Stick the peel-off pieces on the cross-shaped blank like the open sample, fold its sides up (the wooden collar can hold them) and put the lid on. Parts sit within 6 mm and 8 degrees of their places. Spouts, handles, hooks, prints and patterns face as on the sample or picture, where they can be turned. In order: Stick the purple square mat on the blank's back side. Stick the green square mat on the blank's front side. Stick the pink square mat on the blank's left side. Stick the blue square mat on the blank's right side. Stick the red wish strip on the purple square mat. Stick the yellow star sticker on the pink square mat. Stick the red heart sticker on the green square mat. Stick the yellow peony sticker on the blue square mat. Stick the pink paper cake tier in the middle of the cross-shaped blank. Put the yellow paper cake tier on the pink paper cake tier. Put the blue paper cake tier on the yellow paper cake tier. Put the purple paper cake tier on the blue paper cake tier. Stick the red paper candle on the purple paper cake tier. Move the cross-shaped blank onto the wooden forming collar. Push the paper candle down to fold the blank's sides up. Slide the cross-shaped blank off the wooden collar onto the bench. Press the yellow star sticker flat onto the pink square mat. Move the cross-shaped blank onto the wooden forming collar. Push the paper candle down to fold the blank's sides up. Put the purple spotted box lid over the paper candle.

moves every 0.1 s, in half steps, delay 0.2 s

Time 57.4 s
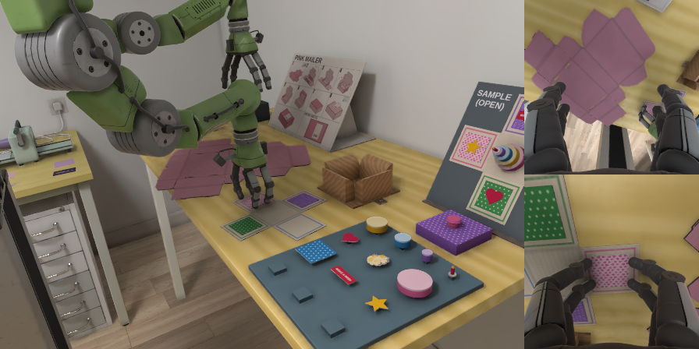C523 R485615482500600500445500583051t518465647i518532647m482532647r482467647e447545414 L485557550500600500573500431126t518574647i518426647m482426647r482574647e424511504

hold
Ri500502500
hold
R498496498t500499500i500503500m500502500r500498500
R498484498i500503500r500497500
R501466496i500501500r500498500
R507446483500502500500t500499500
R514434466500504500500
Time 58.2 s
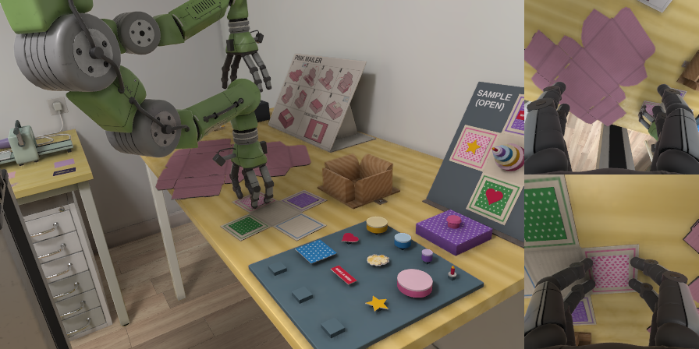C523 R485613482500600500445500583054t518466647i518536646m482535646r482465646e447545414 L485557550500600500573500431126t518574647i518426647m482426647r482574647e424511504

R528442442500504500500
R538460419500504500500
R542480406498504500500
R543492402498504500500
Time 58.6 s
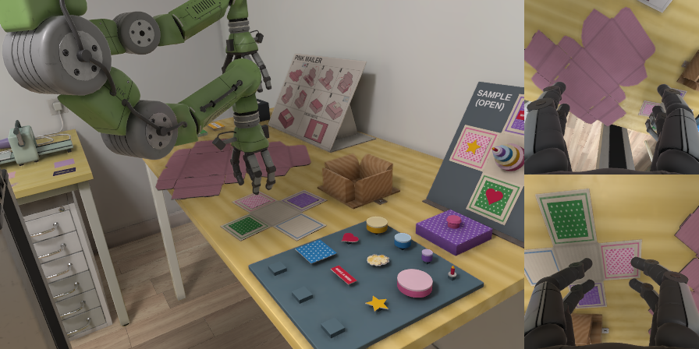C523 R488602475500600501446500584054t518465647i518536646m482535646r482465646e446544410 L484557550500600500573500431126t518574647i518426647m482426647r482574647e424511504

R545500402498504500500
R545500402498506500500
R544500404498506500500
R544500404498504500500
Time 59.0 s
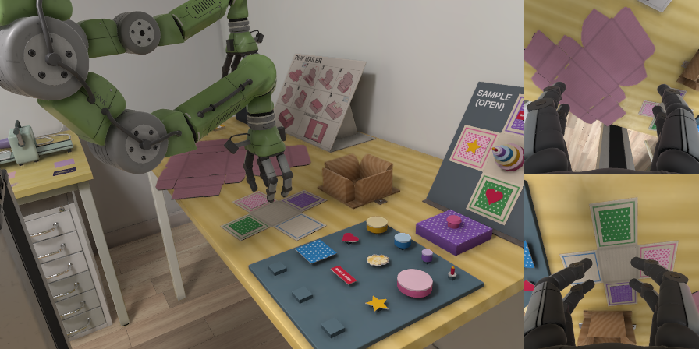C523 R499599453500600501449499586054t518465647i518536646m482535646r482465646e443546398 L485557550500600500573500431126t518574647i518426647m482426647r482574647e424511504

R543500404498504500500
R543500404498504500500
R542502406498504500500
R539504411498504498500
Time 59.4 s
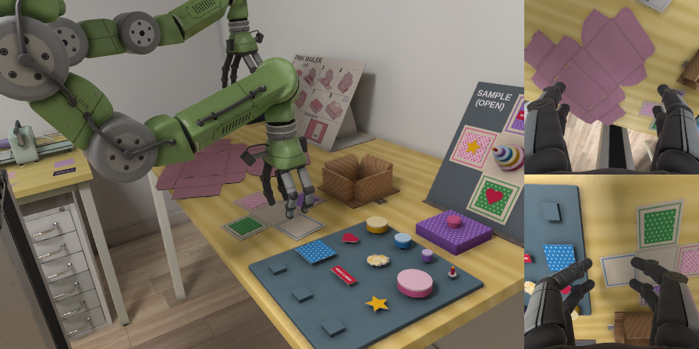C523 R507599435500600501452499588054t518465647i518536646m482535646r482465646e442546394 L485557550500600500573500431126t518574647i518426647m482426647r482574647e424511504

R532512428498504498500
R523518447
R511520471498502500500
R504518490
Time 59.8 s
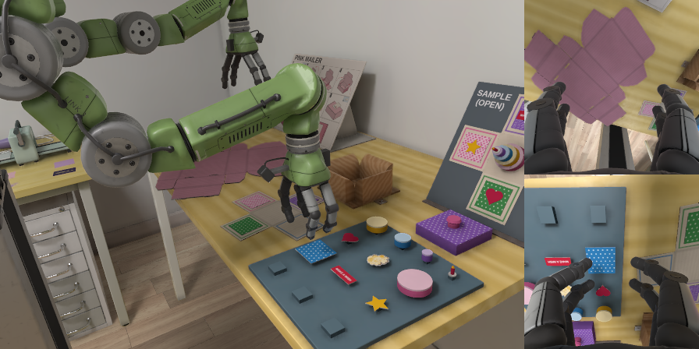C523 R516601416500600501455499589054t518465647i518535646m482535646r482465646e443546391 L485557550500600500573500431126t518574647i518426647m482426647r482574647e424511504

R498514498
hold
hold
hold
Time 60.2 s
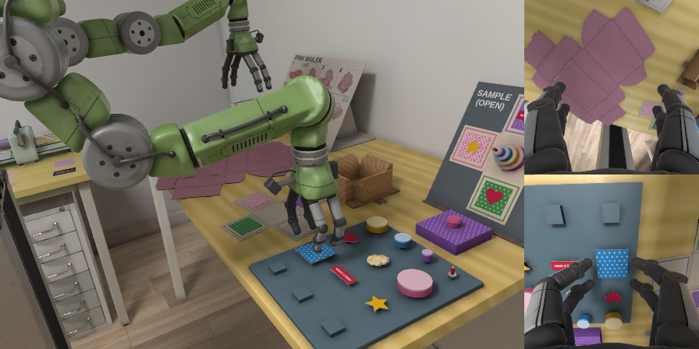C523 R517605414500600500455500590054t518465647i518535646m482535646r482465646e443547391 L485557550500600500573500431126t518574647i518426647m482426647r482574647e424511504

hold
R500510500
R500522502
R498524502
R498518500
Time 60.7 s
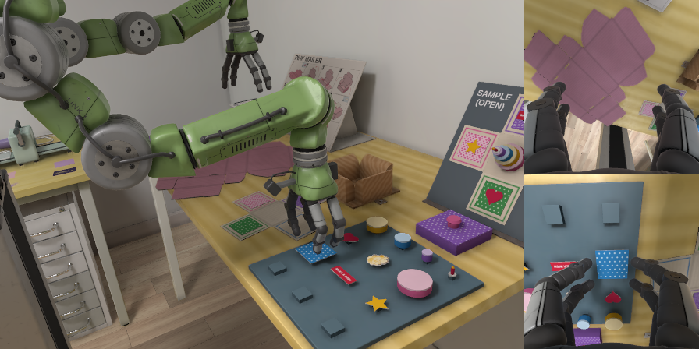C523 R517605414500600500455500589054t518465647i518535646m482535646r482465646e443547391 L485557550500600500573500431126t518574647i518426647m482426647r482574647e424511504

R498514498
R498510498
R498506500
hold
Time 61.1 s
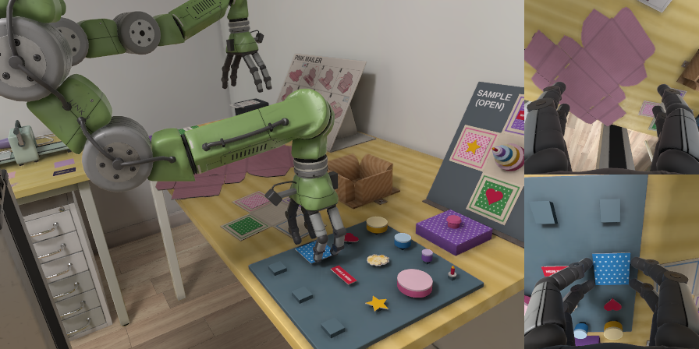C523 R517610414500600500455500590054t518465647i518535646m482535646r482465646e443548391 L485557550500600500573500431126t518574647i518426647m482426647r482574647e424511504

hold
Rt500503500i500497500m500497500r500503500
Rt500505500i500495500m500495500r500505500
Rt500505500
Rt500505500i500495500m500495500r500505500
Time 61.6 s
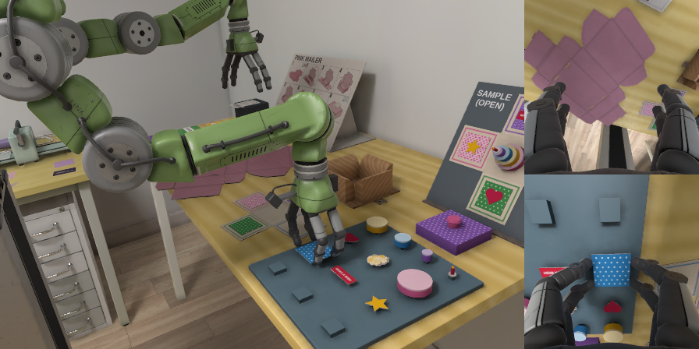C523 R517611414500600500455500589052t518466647i518534646m482534646r482466647e443548391 L485557550500600500573500431126t518574647i518426647m482426647r482574647e424511504

R498500498t500505500i500495500m500495500r500505500
Ri500495500m500495500r500505500
Rt500503499i500496499m500496499r500504499
Rt500502499i500495499m500494499r500505499
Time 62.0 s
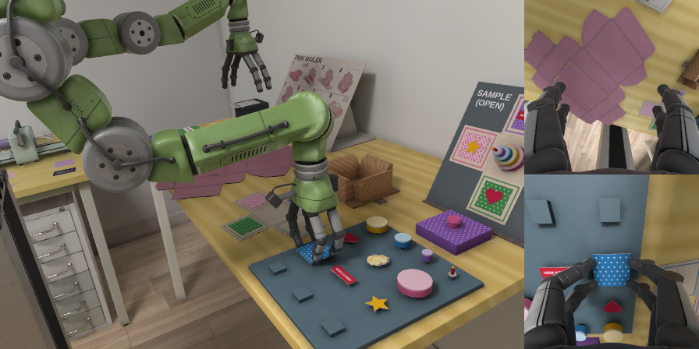C523 R517611414500600500455500589041t518472647i518530647m482530647r482471647e443548391 L485557550500600500573500431126t518574647i518426647m482426647r482574647e424511504

Rt500502499
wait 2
R501500496
R501500494
R501500494
R501500494
R501498494
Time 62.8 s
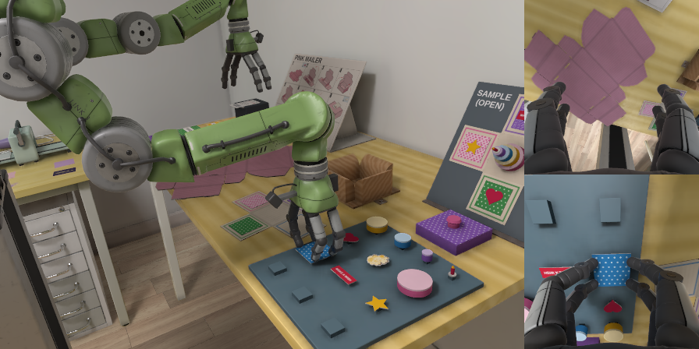C523 R517611414500600500455500590040t518474646i518530647m482530647r482471647e443548391 L484557550500600500573500431126t518574647i518426647m482426647r482574647e424511504

R501492494
R501478496
R497464504500498500500
R493452531500494500500
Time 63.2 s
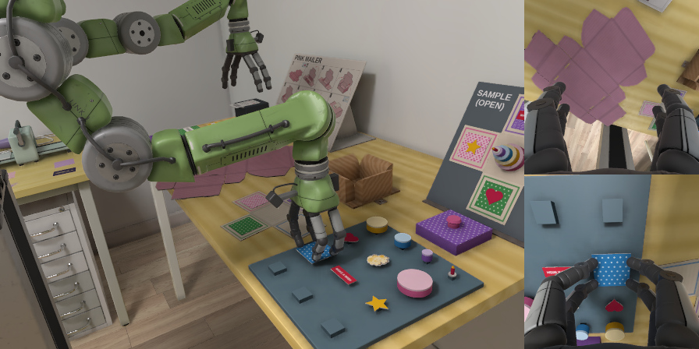C523 R517610413500600500455500590040t518473646i518529647m482529647r482471647e443547391 L485557550500600500573500431126t518574647i518426647m482426647r482574647e424511504

R488450559500490500500
R484466584500488500500
R481486598500488500500
R483502601502488500500
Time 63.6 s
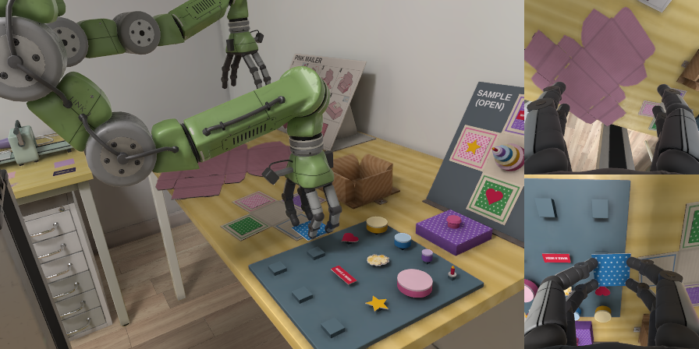C523 R515600424500600500450500587040t518473646i518529647m482529647r482471647e445546393 L485557550500600500573500431126t518574647i518426647m482426647r482574647e424511504

R482516592502488502500
R486530571502490500500
R490540545502492500500
R495538519
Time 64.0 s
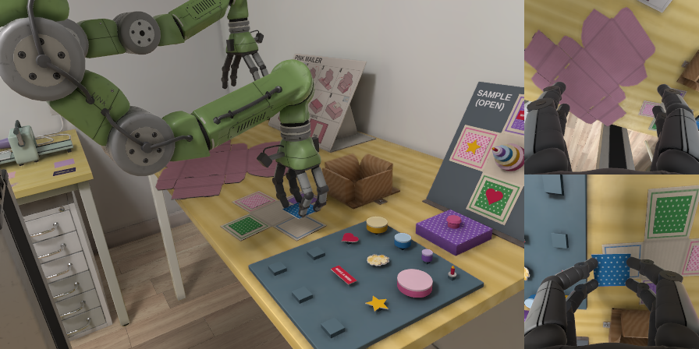C523 R512603444500600499443501582040t518473646i518529647m482529647r482471647e449545399 L485557550500600500573500431126t518574647i518426647m482426647r482574647e424511504

R497528504502498500500
R498514498
hold
hold
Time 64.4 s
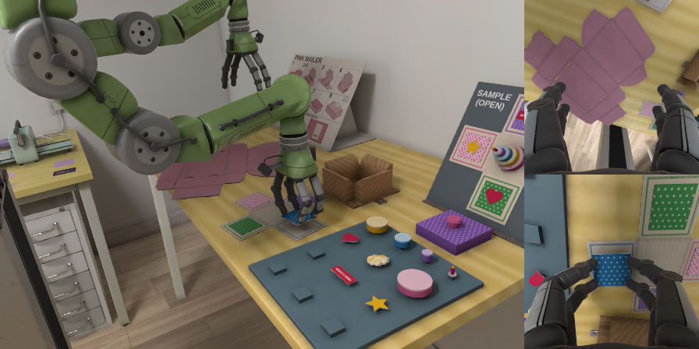C523 R512609446499600500441500581040t518473646i518529647m482529647r482471647e449546401 L485557550500600500573500431126t518574647i518426647m482426647r482574647e424511504

R498510500
R496522501
R496522499
R498518498
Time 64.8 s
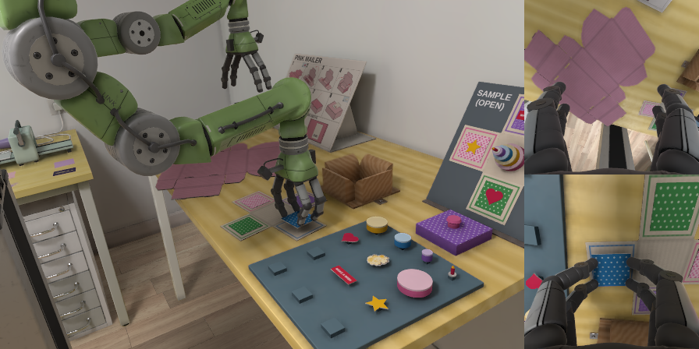C523 R511612447500600500441500581040t518473646i518529647m482529647r482471647e449547401 L485557550500600500573500431126t518574647i518426647m482426647r482574647e424511504

R500512498
R498510500
Rt500501500i500497499m500496499r500503499
R498500498t500498501i500500499m500500499r500501500
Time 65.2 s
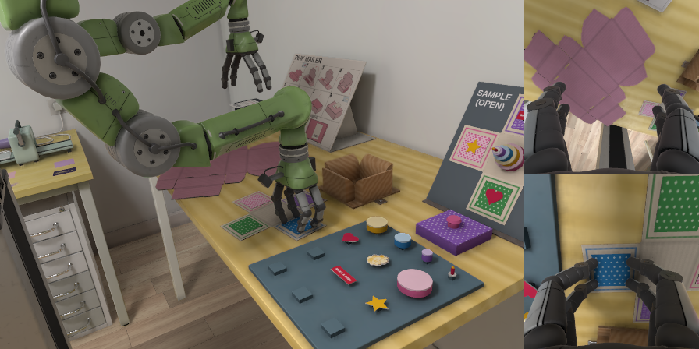C523 R511615447500600500441500581040t518473646i518529647m482529647r482471647e449547401 L485557550500600500573500431126t518574647i518426647m482426647r482574647e424511504

Rt500494500i500504500m500504500r500497500
Rt500494500i500505500m500505500r500496500
Rt500495500r500495500
Rr500495500
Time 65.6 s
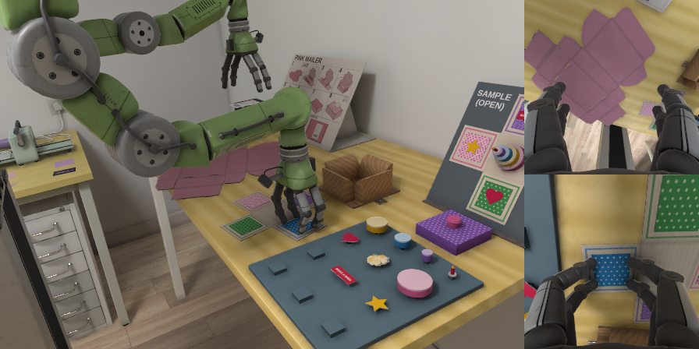C523 R511615447500600500441500581047t518469646i518532646m482531647r482470646e449547401 L485557550500600500573500431126t518574647i518426647m482426647r482574647e424511504

Rr500496500
hold
hold
R498486498500496498500t500506500i500495500m500495500r500505500
R498470498500490498500t500511500i500489500m500489500r500511500
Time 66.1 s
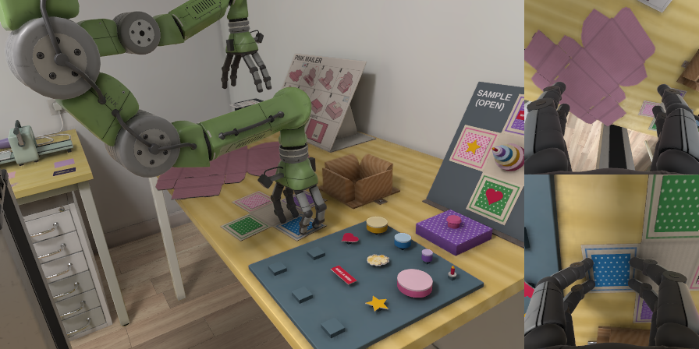C523 R511615447500600500441500581051t518467647i518534646m482533646r482465646e449547400 L485557550500600500573500431126t518574647i518426647m482426647r482574647e424511504

R502452488500474500500t500512500i500488500m500488500r500512500
R506440475500460500500t500512500i500488500m500488500r500512500
R514442452500448500500t500505500i500490500m500494500r500511500
R520454430500442502500t500505500i500496500m500495500r500505500
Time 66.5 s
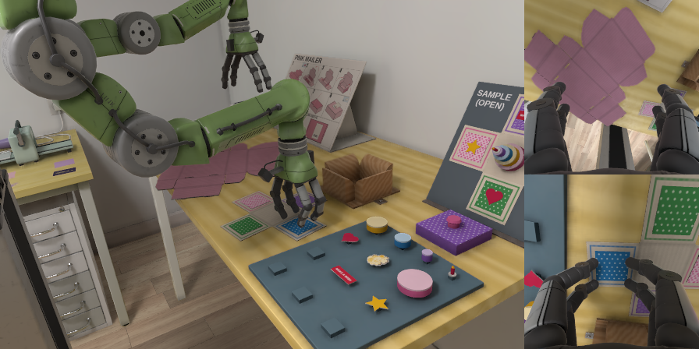C523 R512609446501600500434500575033t518476647i518525646m482525647r482473646e449546400 L485557550500600500573500431126t518574647i518426647m482426647r482574647e424511504

R522474417500440502500i500496500m500496500r500505500
R525488411498438500500t500504499i500497499m500496499r500503499
R525496409498438500500t500504498i500495498m500495498r500505498
R526498407498440500500t500501500i500499500m500498500r500501500
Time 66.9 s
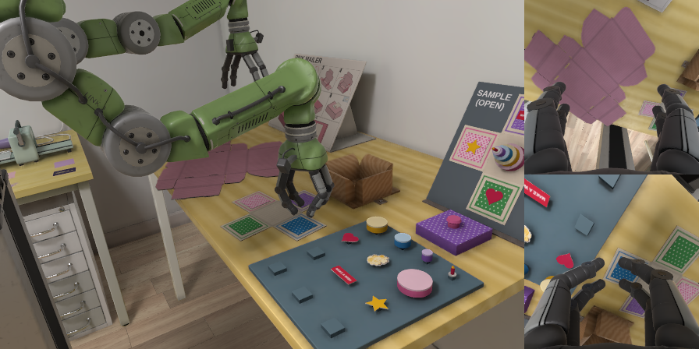C523 R516600430500600501407499537017t518484647i518517646m482517647r482483646e447544395 L485557550500600500573500431126t518574647i518426647m482426647r482574647e424511504

R526500407498438500500t500502499i500497499m500496499r500503499
R525502411498438500500
R524502417500444498500t500499501i500501501m500501501r500499501
R521504422500448498500
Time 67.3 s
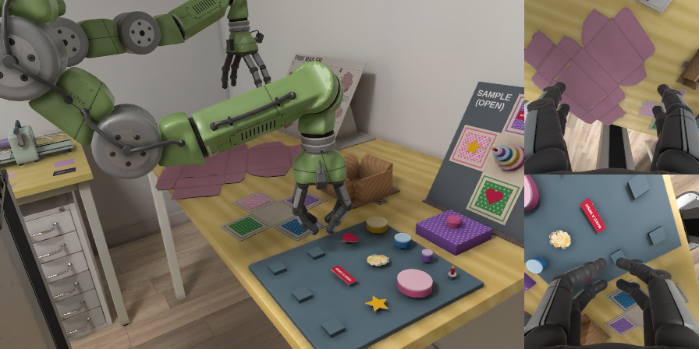C523 R522599411499600501400499493011t518486646i518514645m482513646r482486645e448543391 L485557550500600500573500431126t518574647i518426647m482426647r482574647e424511504

R514512440498458500500t500498501
R511516457498468500500
R506518479m500501500
R501514492
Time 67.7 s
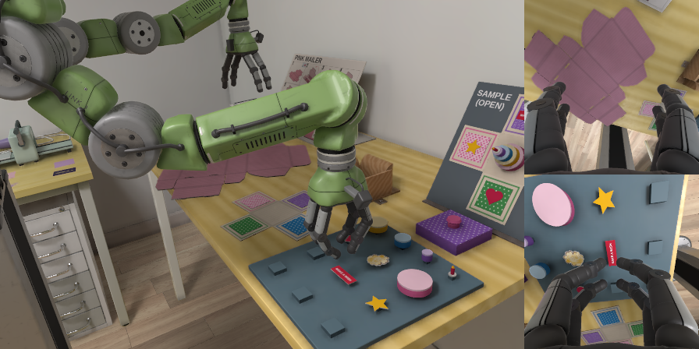C523 R526601396499600501409500460014t518485647i518515646m482515647r482485646e450542389 L485557550500600500573500431126t518574647i518426647m482426647r482574647e424511504

R498510500
R498504502
R498502500500498498500
R498500500
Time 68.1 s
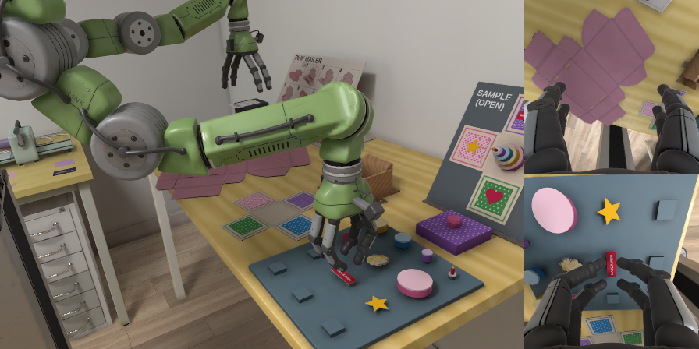C523 R527604394499600500410500456014t518485646i518515646m482515647r482485647e450542389 L485557550500600500573500431126t518574647i518426647m482426647r482574647e424511504

R498500500500500500500
hold
hold
hold
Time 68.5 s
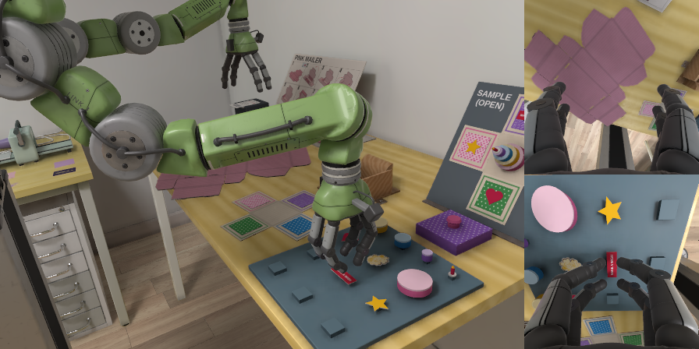C523 R527605394500600501411500455014t518485646i518515646m482515647r482485647e450543389 L485557550500600500573500431126t518574647i518426647m482426647r482574647e424511504

hold
R496498499
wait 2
R498498500
hold
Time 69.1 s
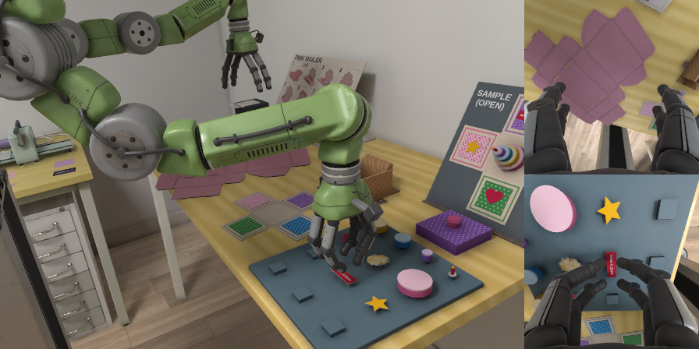C523 R527605394500600500411500455014t518485646i518515646m482515647r482485647e450543389 L485557550500600500573500431126t518574647i518426647m482426647r482574647e424511504

hold
R498510502
R498520502
R498522500
R500518500
R498516500
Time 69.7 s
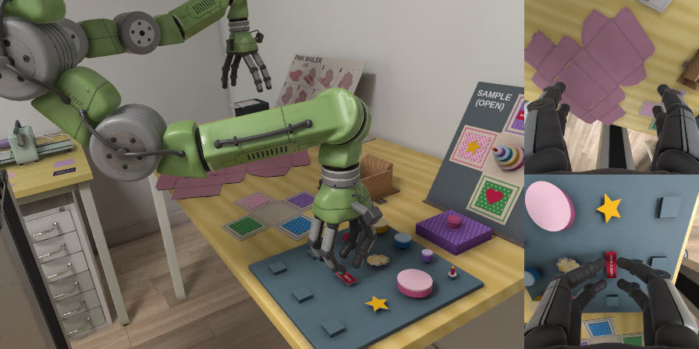C523 R527607395500600500411500455014t518485646i518515646m482515647r482485647e450543389 L485557550500600500573500431126t518574647i518426647m482426647r482574647e424511504

R498510500
R498504498
R498502500
hold
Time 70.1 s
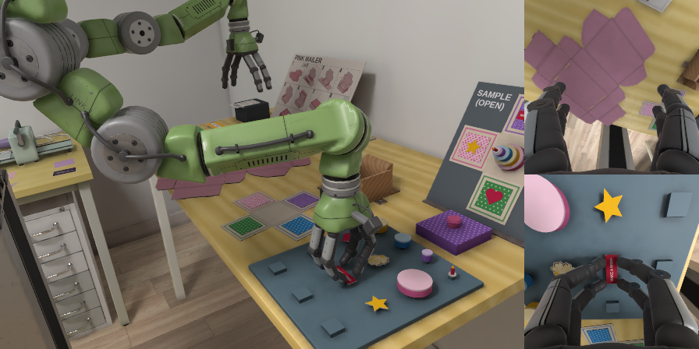C523 R527610395500600500411500455014t518485646i518515646m482515647r482485647e450544389 L485557550500600500573500431126t518574647i518426647m482426647r482574647e424511504

hold
Rt500502500i500498500m500497500r500503500
Rt500504500i500495500m500495500r500505500
Rt500504500m500495500
Rt500504500i500495500m500495500r500505500
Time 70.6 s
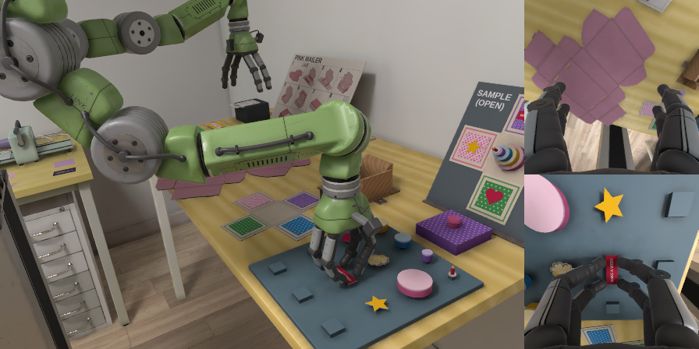C523 R527611395500600500411500455014t518485646i518515646m482515647r482485647e450544389 L485557550500600500573500431126t518574647i518426647m482426647r482574647e424511504

Rt500504500i500495500m500495500r500505500
Rt500504500i500495500m500495500r500505500
Rt500504500i500499499m500499499r500500499
Rt500504500i500500499r500500499
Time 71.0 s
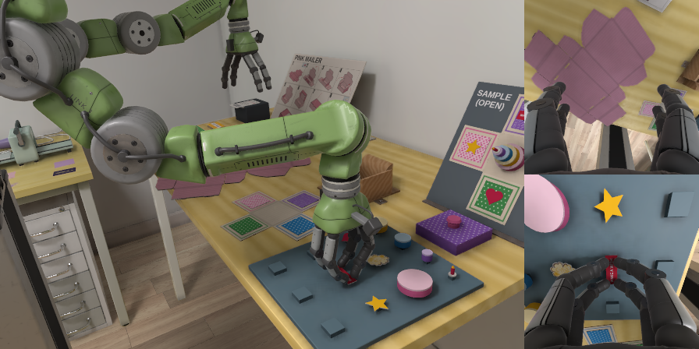C523 R527611395500600500411500455003t518491646i518510647m482510647r482490647e450544389 L485557550500600500573500431126t518574647i518426647m482426647r482574647e424511504

Rt500502499i500493497m500493497r500507497
Ri500493498
hold
hold
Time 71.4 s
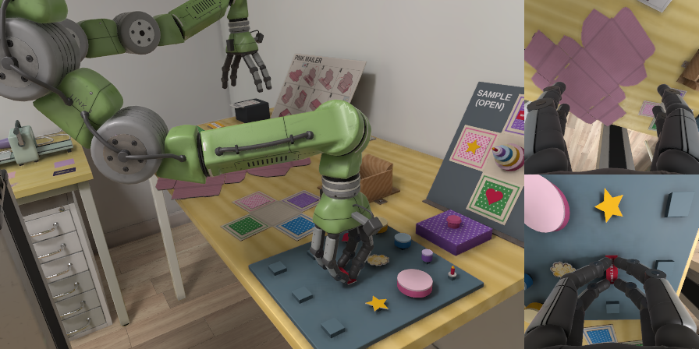C523 R527611395500600500411500455002t518493647i518511647m482511647r482490647e450544389 L485557550500600500573500431126t518574647i518426647m482426647r482574647e424511504

hold
R502500500
R504500501
hold
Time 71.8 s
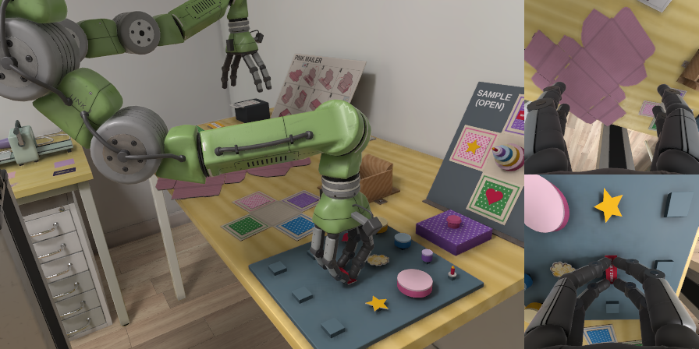C523 R527611395500600500411500455002t518492647i518510647m482510647r482490647e450544389 L485557550500600500573500431126t518574647i518426647m482426647r482574647e424511504

R504500501
R504498501
R504492501
R504476501
R499462504
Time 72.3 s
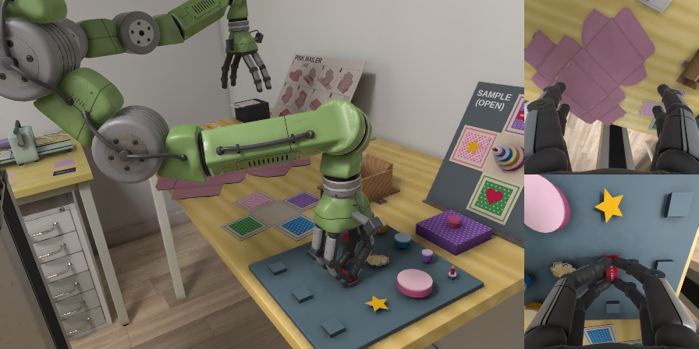C523 R527611395499600500410499455002t518493646i518511648m482511648r482490647e451544389 L484557550500600500573500431126t518574647i518426647m482426647r482574647e424511504

R493452529500498500500
R488452561500496500500
R483468586500494500500
R483484603500494500500
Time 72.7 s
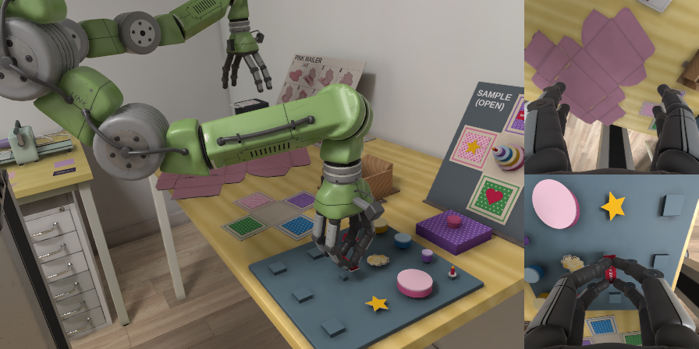C523 R527604397500600500411500455000t518494646i518508647m482509647r482489648e450542390 L485557550500600500573500431126t518574647i518426647m482426647r482574647e424511504

R484494609500494500500
R486498609500494500500
R484500609502494500500
R482500608502494500500
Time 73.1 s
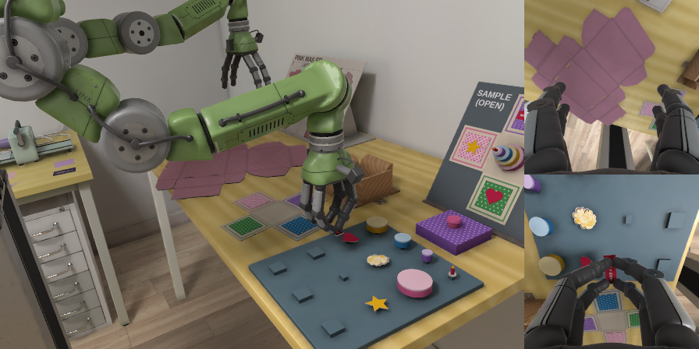C523 R524599418500600499413500451000t518494646i518508647m482509647r482489648e451542394 L485557550500600500573500431126t518574647i518426647m482426647r482574647e424511504

R482498608502494500500
R484498609502494500500
R484498609502494500500
R484500609502494500500
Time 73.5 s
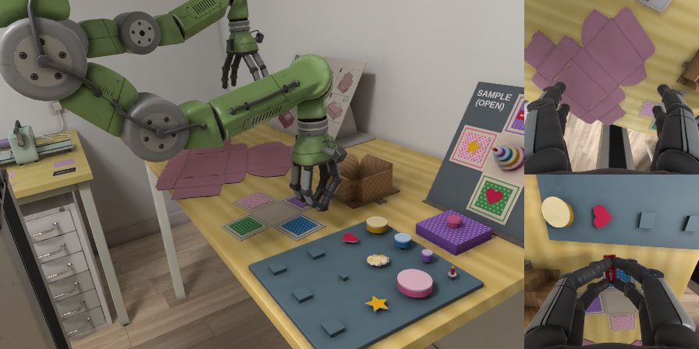C523 R521599442500600499415499447000t518494646i518508647m482509647r482489648e455541402 L485557550500600500573500431126t518574647i518426647m482426647r482574647e424511504

R484506605502494500500
R484514597502494500500
R487526575502494498500
R491536551502496498500
